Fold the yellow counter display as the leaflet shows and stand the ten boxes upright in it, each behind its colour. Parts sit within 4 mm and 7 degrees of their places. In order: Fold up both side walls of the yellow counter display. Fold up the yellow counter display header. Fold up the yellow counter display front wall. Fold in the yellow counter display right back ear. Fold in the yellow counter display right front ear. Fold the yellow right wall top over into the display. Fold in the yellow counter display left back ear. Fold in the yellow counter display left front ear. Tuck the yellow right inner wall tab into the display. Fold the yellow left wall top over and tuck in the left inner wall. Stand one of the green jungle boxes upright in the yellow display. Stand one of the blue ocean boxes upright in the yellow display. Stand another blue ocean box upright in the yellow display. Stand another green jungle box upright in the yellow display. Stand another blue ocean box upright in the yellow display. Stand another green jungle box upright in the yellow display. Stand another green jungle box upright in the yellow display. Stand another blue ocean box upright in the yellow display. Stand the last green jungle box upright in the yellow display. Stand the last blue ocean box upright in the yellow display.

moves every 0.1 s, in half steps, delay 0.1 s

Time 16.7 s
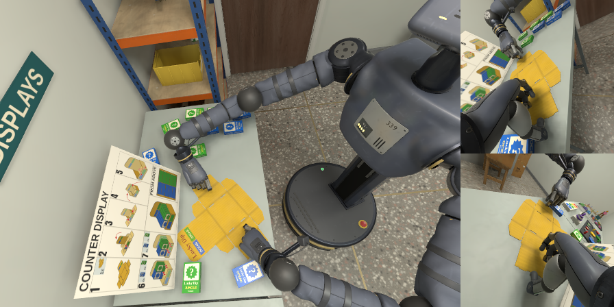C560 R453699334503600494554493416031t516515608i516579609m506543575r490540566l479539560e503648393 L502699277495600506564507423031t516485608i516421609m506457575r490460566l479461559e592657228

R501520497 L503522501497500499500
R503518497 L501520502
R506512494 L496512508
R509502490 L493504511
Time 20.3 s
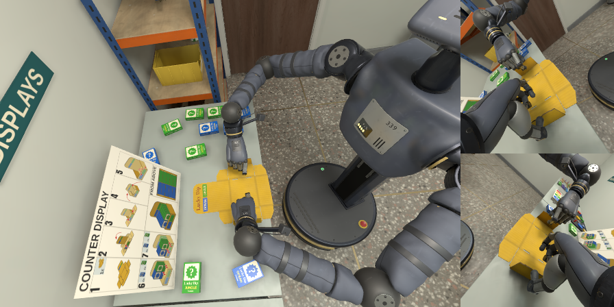C560 R493691347501600493509493401029t516517607i516579609m506543575r490540566l479539560e523656444 L497691300500600506509506401029t515483607i516421609m506457575r490460566l479461559e569653243

R497508533t501498501 L503508467
R497514533t500498501 L503514467t501502501
R496520529 L502518470
R497520527t500499501 L503520471t500502500
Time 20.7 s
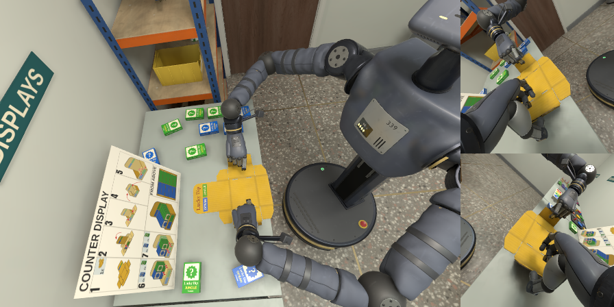C560 R493693353501600493509493401031t516515608i516579609m506543575r490540566l479539560e525654448 L498693293499600506509506401030t516484609i516421609m506457575r490460566l479461559e570653241

R498508524 L502508476
R499494520t499499500 L501492480
R500486513 L502484487
R501486508t499500499 L502486493
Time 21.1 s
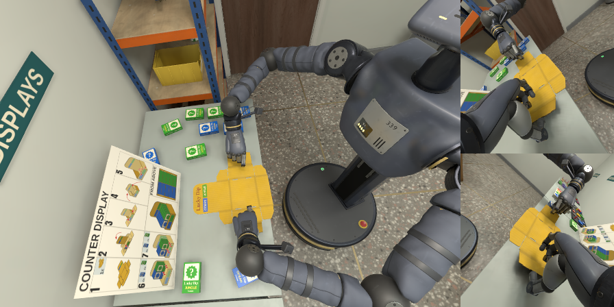C560 R492694358501600493509493401032t516514609i516579609m506543575r490540566l479539560e528652451 L498694289499600506509506401032t516486609i516421609m506457575r490460566l479461559e572653240

hold
R500496500
hold
hold
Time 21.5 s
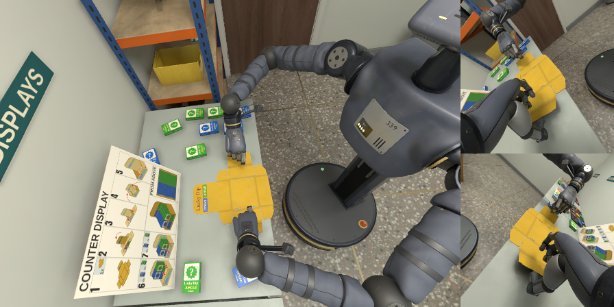C560 R492692359501600493509493401032t515514608i516579609m506543575r490540566l479539560e528651452 L499692288499600506509506401032t516486609i516421609m506457575r490460566l479461559e572652239

L500498500
R500490500e499486503 L500488500e499488498
R500474500e499470503 L500472500e499472498
R500458500e501460502 L502458499e499460498
R500452500e501456502 L502452499e500456500
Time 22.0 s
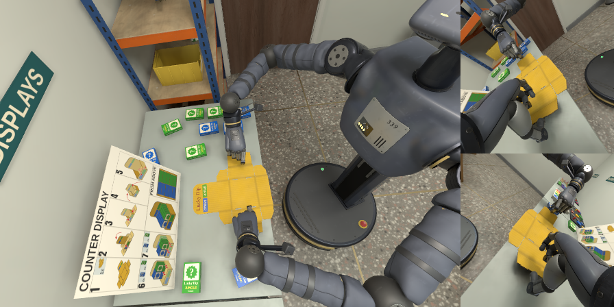C560 R492689358501600493509493401032t515514608i516579609m506543575r490540566l479539560e527648452 L498689288500600506509506401032t516486609i516421609m506457575r490460566l479461559e572650239

R500454500e501456502 L500454500e500456500
R500466500e503460501 L500466500e501460502
R500484500 L500484500e500476500
hold
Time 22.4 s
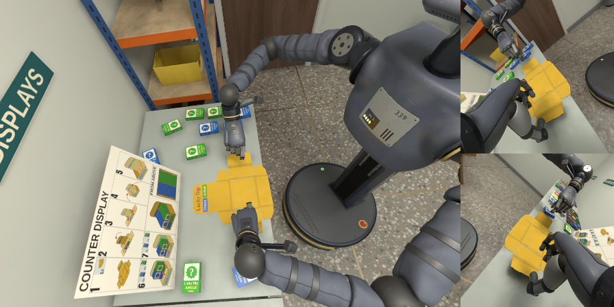C560 R492680358501600493509493401032t515514608i516579609m506543575r490540566l479539560e528639452 L499680288499600506509506401032t516486609i516421609m506457575r490460566l479461559e572640239

hold
hold
hold
R493500492500510500500t501503499i501498499 L499510498496496499500t499502502i499497504
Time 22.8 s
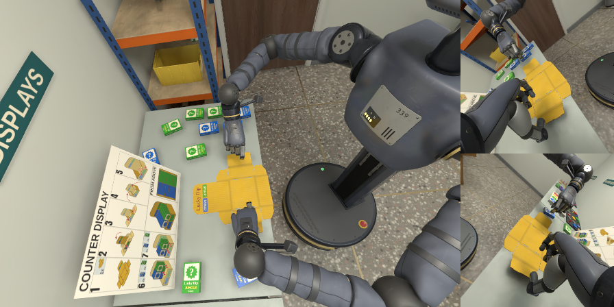C560 R492680358501600493509493401032t515514608i516579609m506543575r490540566l479539560e528639452 L498680288500600506509506401032t516486609i516421609m506457575r490460566l479461559e572639239

R483504481501518502500t500502500i500498500 L499526496493492498500t499506510i499490515
R474508469503528501500t501508499i501492498m500500498r500500498l500500498 L501542496489490498500t500512515i500488515
R465508461503534501500t500503499i500497499m499500500r500501500l501500500 L501552496487488498500t499509512
R464508458502538499500t501507498i501494498m500500499r500500499l500500499 L499548498487488500500t501505506i501497503
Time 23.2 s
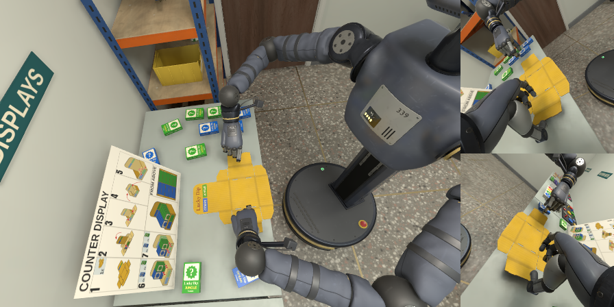C560 R490680356500600494501494400029t516516608i516577608m506543575r490540566l479539560e526640450 L498683287500600503513503401039t515490615i514413620m506457575r490460566l479461559e573641239

R463510456502540499500t500499499i500501500m500500501r500500501l500500501 L500536500492492501500t502502502
R461510457504540501500 L500518500
R462510458504538501500 Lt501502500
R462510458502538499500 L500500500500500500500t498501500
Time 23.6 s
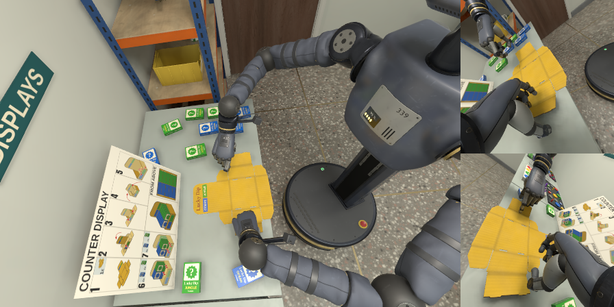C560 R480683346499600497469496405023t516520606i517573607m506543574r490540566l478539559e522645441 L498693287501600495520495402050t517498625i515408626m506457575r490460566l479461559e574643240

R464510458502538499500
R464510458504540499500
R462510458504540499500
R462510458502538499500
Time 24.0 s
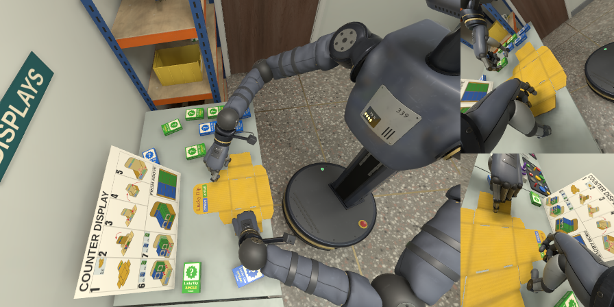C560 R472685337500600499443499418025t516519606i516574607m506543574r490540566l478539560e518650429 L498693287501600495520495402051t515499625i515408626m506457575r490460566l479461559e574643240

R461510457502538499500
R464510458502538499500
R464510458502538499500
R462510458502540499500
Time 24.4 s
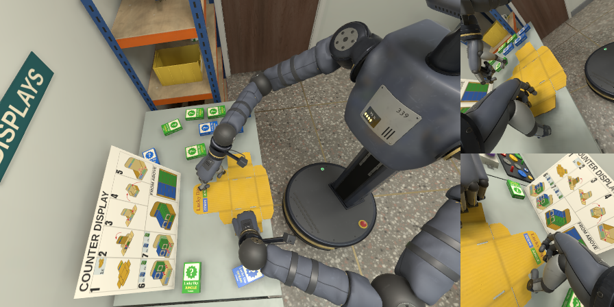C560 R464687328501600500423501437025t516519606i516574607m506544574r490540566l478539560e515654415 L498693287501600495519495402051t515499625i515408626m506457575r490460566l479461559e574643240

R462512458504540499500
R462512458504538499500
R463514460501538497500
R463520462501538497500
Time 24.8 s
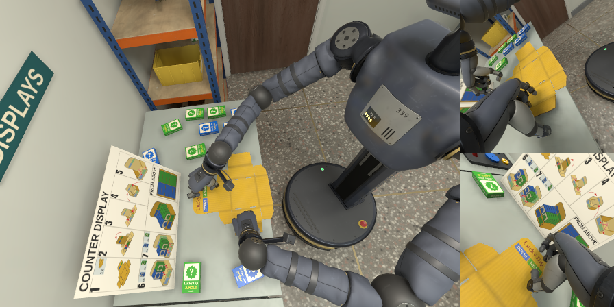C560 R456690319503600502408504462025t516519606i516574607m506544574r490540566l478539560e513655399 L498693287501600495519495402051t515499625i515408626m506457575r490460566l479461559e574643240

R465522466501536497500 L500502500
R472526474500528500500 L500512500
R479528482500520500500 L500524500
R488530491500510500500 L501530502
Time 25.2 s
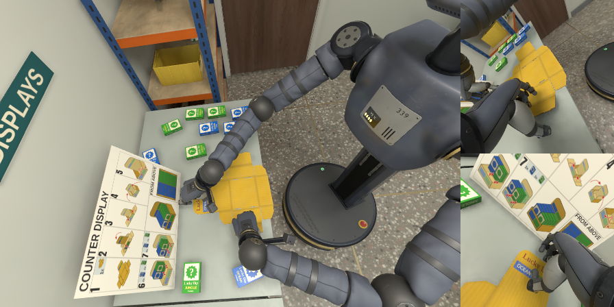C560 R449694312506600501401506484025t516519606i516574607m506544574r490540566l478539560e513652384 L498693287501600495520495402051t515499625i515408626m506457575r490460566l479461559e574643240

R495530498 L500528500
R501532502 L500518500
R501528502
R500518500
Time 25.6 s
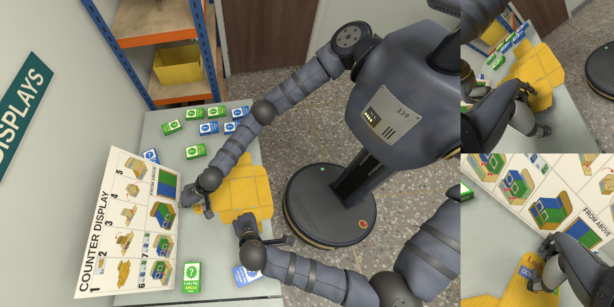C560 R447701311506600501401506491025t516519606i516574607m506544574r490540566l478539560e514653380 L498698287500600496520496402051t515499625i515408626m506457575r490460566l479461559e574645241

hold
Li499499500
hold
hold
R502500499
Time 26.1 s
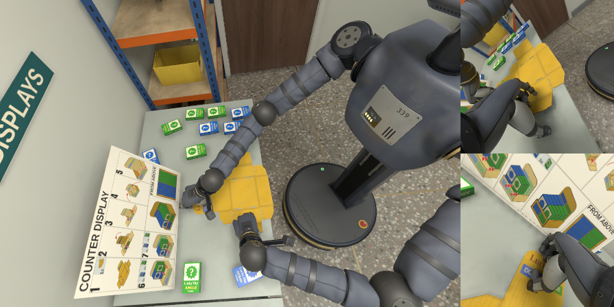C560 R447703311506600501401506491025t516519606i516574607m506544574r490540566l478539560e515654380 L498698287500600496519496402051t515499625i515408626m506457575r490460566l479461559e574646241

R506500500
R509500501
R509500501
hold
